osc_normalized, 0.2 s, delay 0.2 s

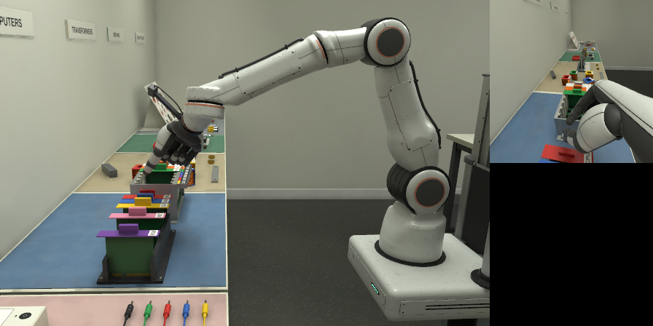R 723 -155 185, 59 -12 -80, -16 -99 3, 0, tips 22 51 176, 23 83 179, 9 62 105, -14 57 94, -31 56 84. Camera 566 961 492, -8 -96 -26, -100 8 2

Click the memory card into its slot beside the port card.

[0.009, 0.114, -0.113, 0.013, 0.002, 0.002, 1.00, 0.000, 0.000, 0.000, 0.000, 0.000, 0.000, 0.000, 0.000, 0.000, 0.000, 0.000, 0.000, 0.000, 0.000, 0.000]
